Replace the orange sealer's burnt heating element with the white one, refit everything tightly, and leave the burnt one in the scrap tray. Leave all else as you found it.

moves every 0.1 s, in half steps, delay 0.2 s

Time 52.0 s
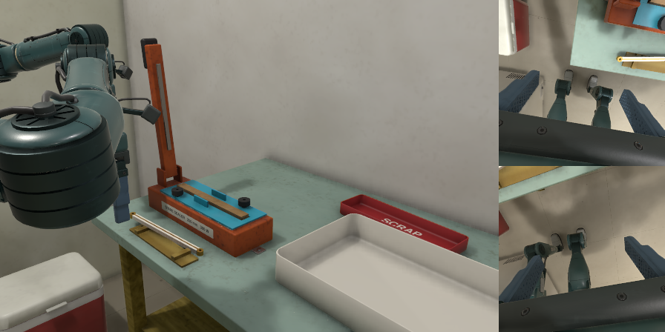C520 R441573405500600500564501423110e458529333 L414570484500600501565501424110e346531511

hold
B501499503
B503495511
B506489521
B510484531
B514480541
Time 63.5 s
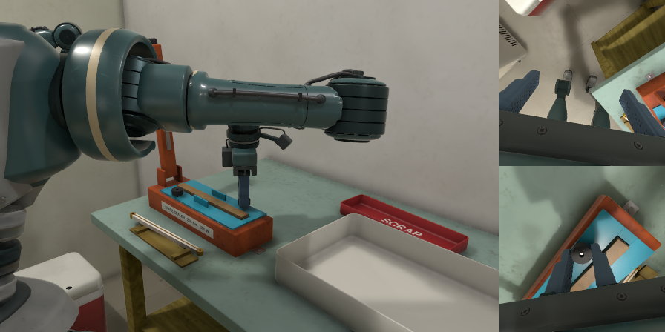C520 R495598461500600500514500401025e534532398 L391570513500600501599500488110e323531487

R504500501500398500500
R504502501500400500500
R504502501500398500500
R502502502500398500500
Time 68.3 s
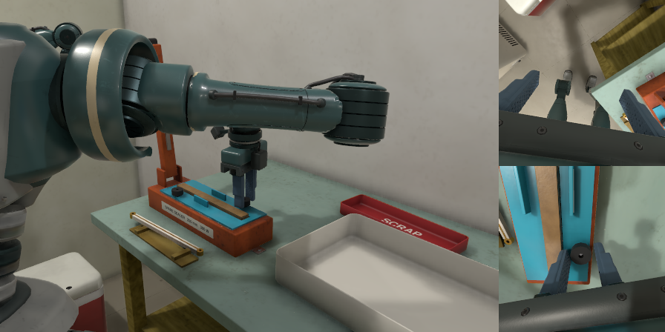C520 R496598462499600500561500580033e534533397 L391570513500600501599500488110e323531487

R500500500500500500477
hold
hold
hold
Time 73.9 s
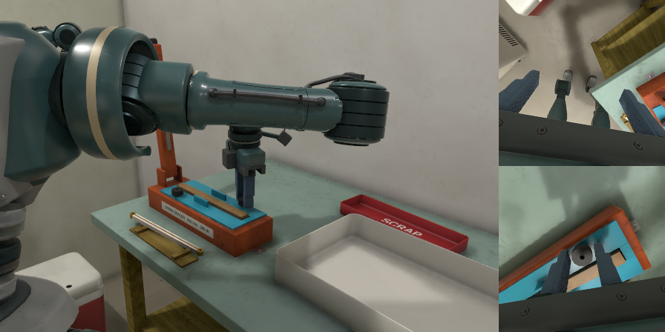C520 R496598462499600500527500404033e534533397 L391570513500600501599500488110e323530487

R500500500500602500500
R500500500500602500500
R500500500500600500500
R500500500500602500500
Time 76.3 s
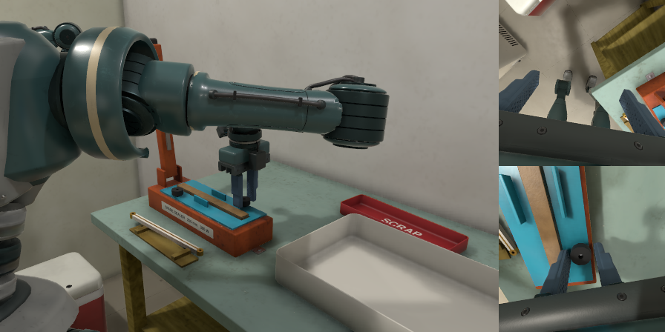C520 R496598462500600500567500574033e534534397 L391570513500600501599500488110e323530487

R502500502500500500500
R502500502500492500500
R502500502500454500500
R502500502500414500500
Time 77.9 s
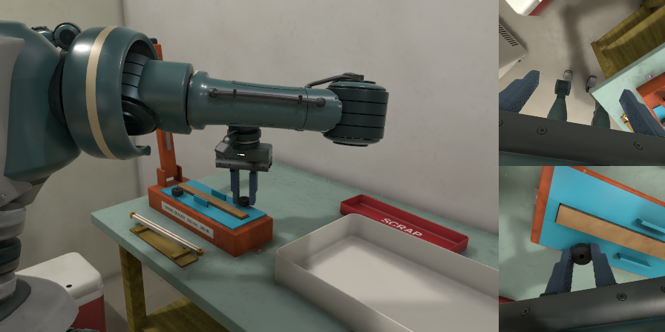C520 R496598462500600500401500515025e534534398 L391570513500600501599500488110e323530487

R502500500500394500500
R504500499500392500500
R504500499500394500500
R504502499500394500500
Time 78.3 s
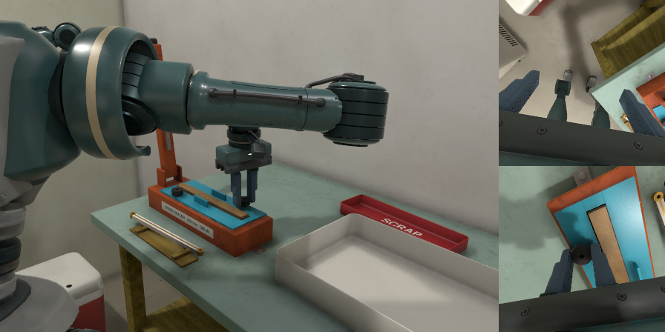C520 R495598462500600500422500438025e534534397 L391570513500600501599500488110e323530487

R504502499500394500500
R504502499500392500500
R504502501500392500500
R504502501500392500500
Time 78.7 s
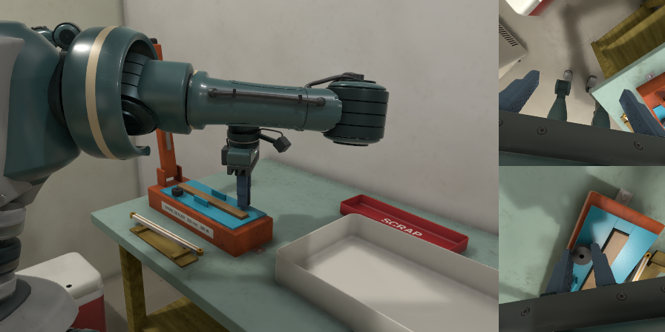C520 R495598461500600500490500400025e534533397 L391570513500600501599500488110e323530487

R504502501500392500500
R504502501500394500500
R502502502500394500500
R502502502500392500500
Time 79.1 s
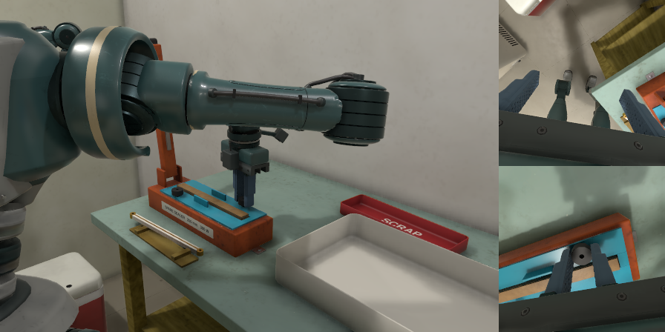C520 R495598461499600500566501425025e534533397 L391570513500600501599500488110e323530487

R502502502500392500500
R502502502500396500500
R502498502500424500500
R502494502500452500500
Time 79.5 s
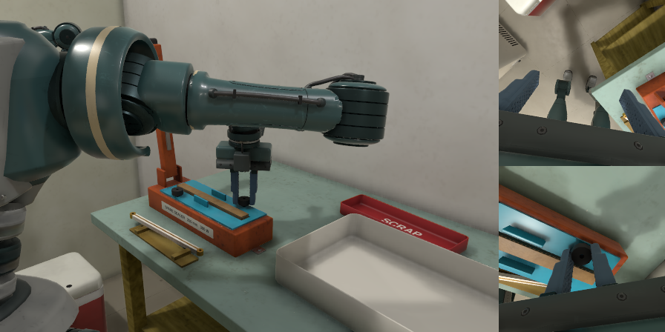C520 R495598461499600500600501497025e534534397 L391570513500600501599500488110e323530487

R502494502500476500500
hold
hold
R502498502
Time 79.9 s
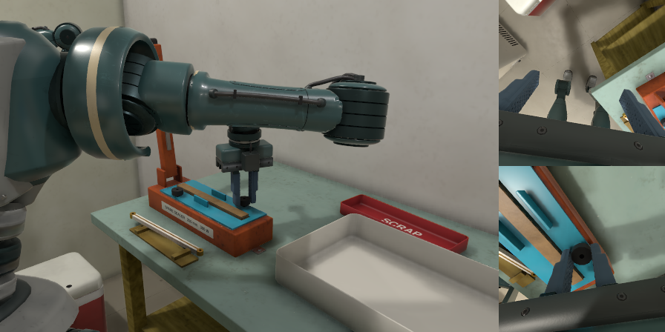C520 R496598461500600500593500537025e534534397 L391570513500600501599501488110e323530487

R502502502500502502510
R502502502500502502508
hold
R500500500500500500500
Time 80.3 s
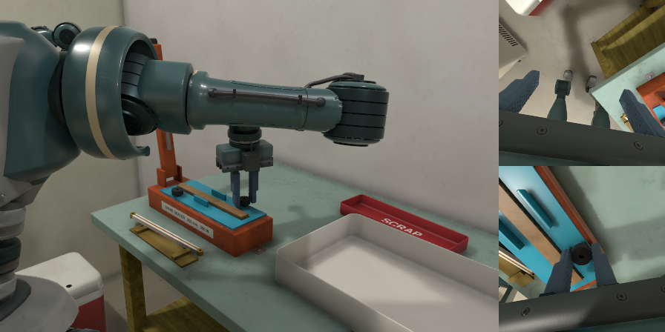C520 R496598461499600500593501537031e534533397 L391570513500600501599500488110e323530487

R500500500500506500500
R498500500500544500500
R500500500500582500500
R500500500500600500500
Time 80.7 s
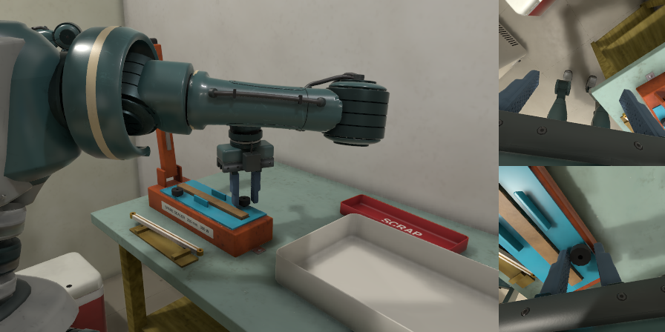C520 R496598462499600500595501531033e534533397 L391570513500600501599500488110e323530487

R500500500500604500500
R500500500500602500500
R500500500500602500500
R500500500500604500500
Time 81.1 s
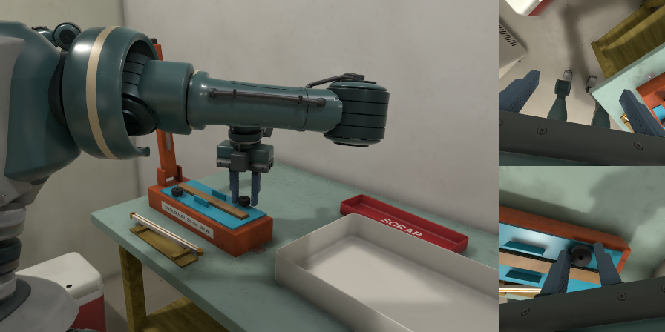C520 R496598462499600500591501458033e534533397 L391570513500600501599500488110e323530487

R500500500500604500500
R500500500500604500500
R500500500500604500500
R500500500500602500500
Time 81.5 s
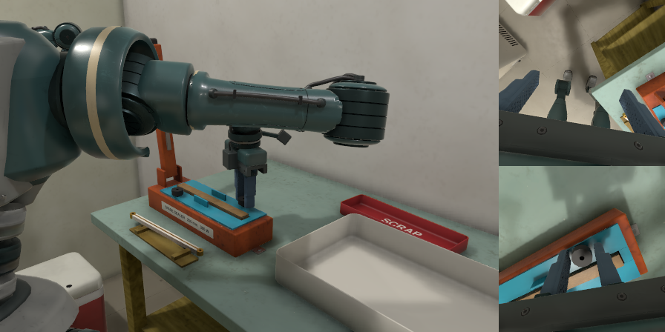C520 R496598462500600500534501406033e534534397 L391570513500600501599500488110e323530487

R500500500500596500500
R500500500500560500500
hold
hold
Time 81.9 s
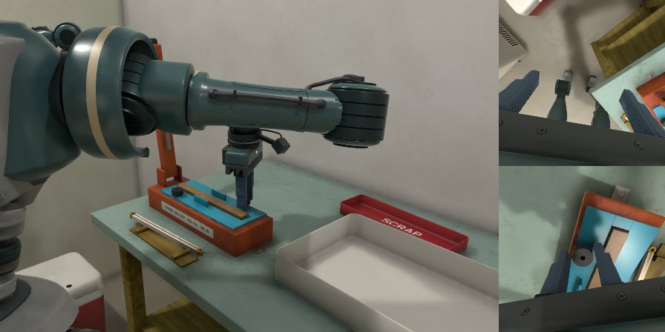C520 R496598462500600500464500407033e534534397 L391570513500600501599500488110e323530487

R500500500500500500478
hold
hold
hold
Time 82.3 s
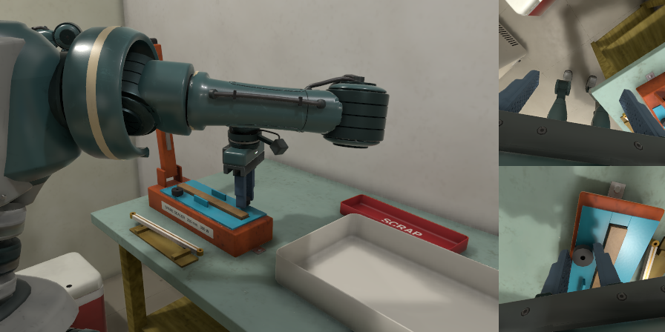C520 R496598461500600500460500408027e534534397 L391570513500600501599500488110e323530487

R500500502500492500500
R500500502500458500500
R500500502500422502500
R500500502500406502500
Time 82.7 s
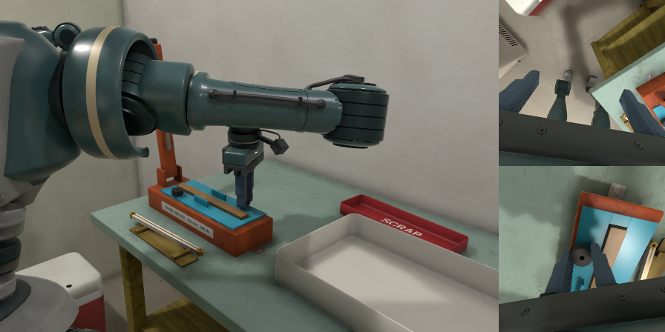C520 R496598461500600500466500406025e534534397 L391570513500600501599500488110e323530487

R500500500500404500500
R500500500500402500500
R500500500500402500500
R500500500500402500500
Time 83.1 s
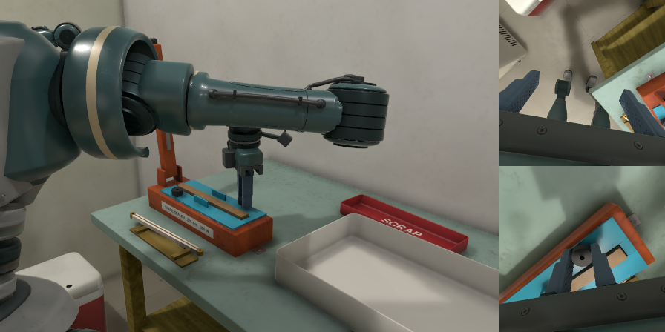C520 R496598462500600500535500406025e534534397 L391570513500600501599500488110e323530487

R500500500500402500500
R500500498500404500500
R502500498500404500500
R502500498500404500500
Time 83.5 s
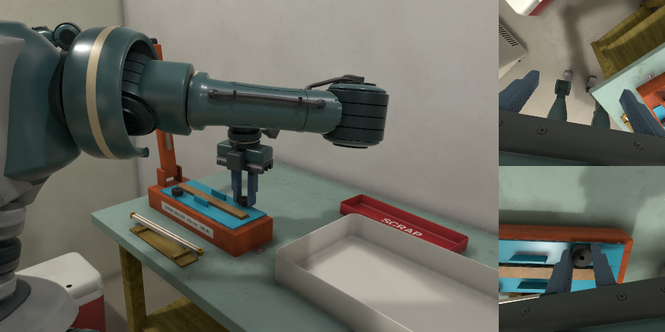C520 R496598462500600500585500447025e534534397 L391570513500600501599500488110e323530487

R502500498500406500500e502490502
R502496498500428500500
R502494500500454500500
R502496498498478500500
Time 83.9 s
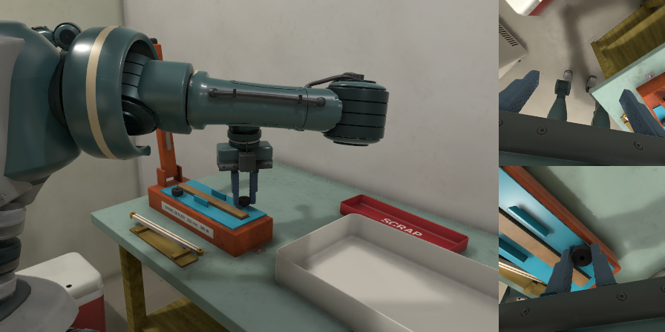C520 R495598462499600500599501516025e534533397 L391570513500600501599500488110e323530487

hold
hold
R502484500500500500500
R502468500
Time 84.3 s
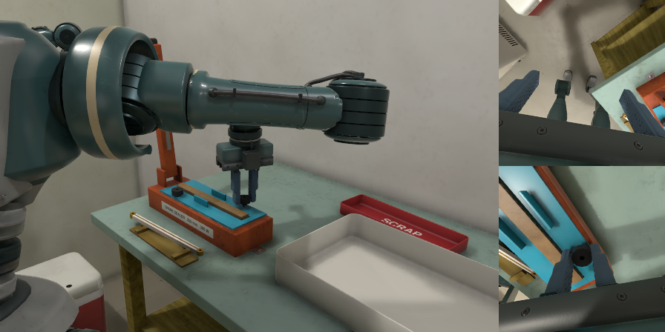C520 R495597462499600500593501537025e534533397 L391570513500600501599500488110e323530487

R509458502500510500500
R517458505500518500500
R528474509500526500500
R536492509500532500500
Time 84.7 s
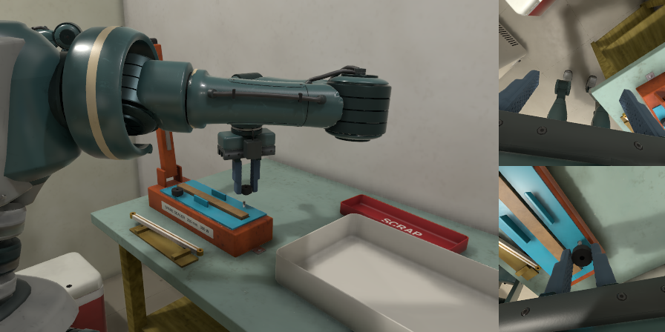C520 R497590462498600500594502533026e534531396 L391570513500600501599500488110e323530487

R539500511500536500500
R539500511500536500500
R538500509500534498500
R538500509500534498500
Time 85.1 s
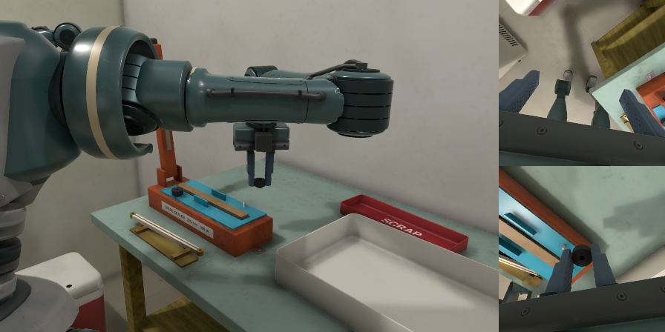C520 R505588464498600500600502509025e534529394 L391570513500600501599500488110e323530487

R539500511500534500500
R537500511500536500500
R536500509500536500500
R538500509500534498500
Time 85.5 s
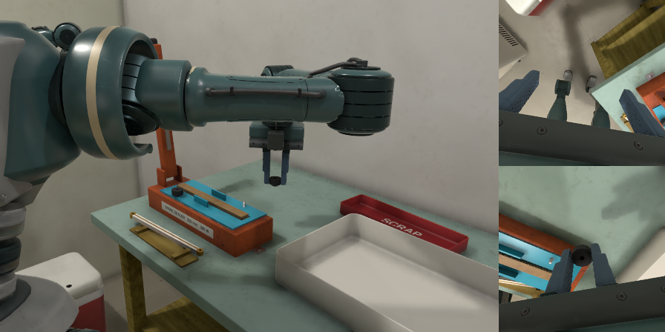C520 R512588466499600500599502486025e534528394 L391570513500600501599500488110e323530487

R539500511500534498500
R537500511500534500500
R536500509500534500500
R539500511502536500500
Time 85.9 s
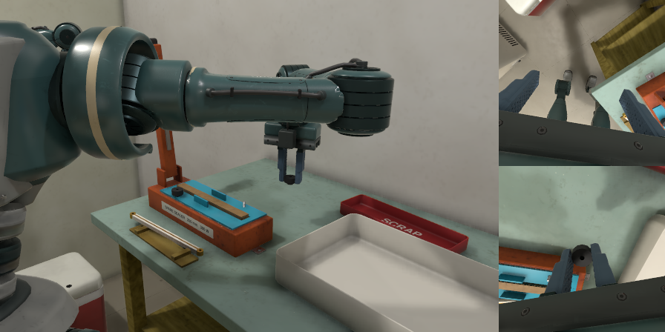C520 R521588468499600500592501460025e534529394 L391570513500600501599500488110e323530487

R539502511502534500500
R536508509500532498500
R530530508500528498500
R522554506500522500500
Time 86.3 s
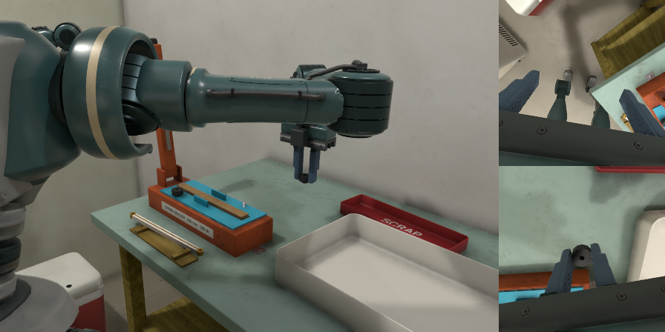C520 R530588471499600501576502435025e534529395 L391570513500600501599500488110e323530487

R513570502500512500500
R504578501
R500574500
R500562500
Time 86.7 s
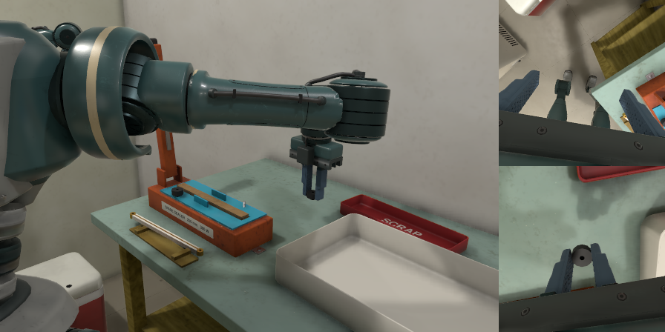C520 R534600472499600501566501425025e534532397 L391570513500600501599500488110e323530487

R500544500
R500526500
R500512500
hold
